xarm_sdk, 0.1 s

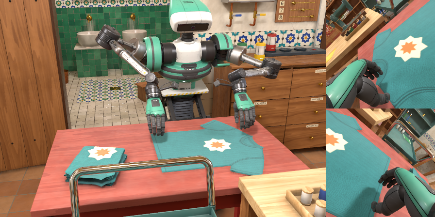R 564 -262 56, 0 0 -100, 100 -5 0, 52, tips 15 14 124, 21 81 125, 4 81 125, -12 81 122, -27 83 109. L 582 103 54, 0 0 -100, -100 4 0, 51, tips 15 -14 125, 21 -80 125, 4 -80 125, -12 -81 122, -28 -85 109. Base. Camera 1802 -507 644, -91 19 -36, 21 98 -1
right.set_servo_cartesian([564.0, -262.1, 56.1, 179.8, 0.1, 86.9])
right.set_gripper_position(461)
right.move_thumb(15.1, 13.5, 124.3)
right.move_index(20.9, 80.6, 125.4)
right.move_middle(4.2, 80.7, 125.3)
right.move_ring(-12.2, 81.1, 121.6)
right.move_little(-27.2, 82.6, 109.0)
left.set_servo_cartesian([582.4, 103.3, 53.9, -179.8, 0.2, -92.6])
left.set_gripper_position(450)
left.move_thumb(14.9, -14.1, 124.5)
left.move_index(21.2, -79.9, 125.5)
left.move_middle(4.3, -80.0, 125.4)
left.move_ring(-12.2, -80.8, 121.5)
left.move_little(-27.7, -85.0, 109.0)
base.move(0.0, 0.0, 0.0)

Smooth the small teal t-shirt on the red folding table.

right.set_servo_cartesian([564.2, -261.9, 54.9, 179.7, 0.0, 86.8])
right.set_gripper_position(464)
right.move_thumb(15.3, 13.6, 124.4)
right.move_index(20.8, 80.5, 125.4)
right.move_middle(4.2, 80.5, 125.2)
right.move_ring(-12.2, 80.9, 121.6)
right.move_little(-27.1, 82.7, 109.0)
left.set_servo_cartesian([581.6, 103.3, 52.4, -179.9, 0.1, -92.6])
left.set_gripper_position(462)
left.move_thumb(14.5, -13.2, 124.5)
left.move_index(20.7, -80.3, 125.2)
left.move_middle(4.3, -79.8, 125.7)
left.move_ring(-12.2, -80.6, 121.5)
left.move_little(-27.6, -82.5, 109.1)
